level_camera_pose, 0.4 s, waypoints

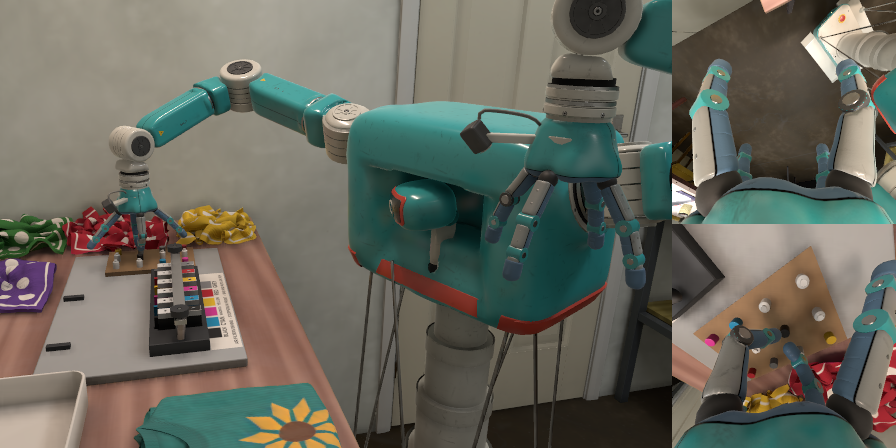R -403 428 1174, 1 100 -1, -48 1 88, 8, tips 0 -13 121, 95 0 110, 0 8 119, -94 0 110. L 216 187 524, 0 100 -1, -64 1 77, 126, tips 0 73 123, 73 0 123, 0 -73 123, -73 0 123. Base. Camera 488, 1 30 95, 100 -3 0
R399607543501600499452501588008t500500500i500500500m500500500r500500500 L554547381500600499436501577126t500500500i500500500m500500500r500500500 B500500500

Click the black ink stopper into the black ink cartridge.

R399609544500600499452501588020t500496502i502500499m500509504r498500498
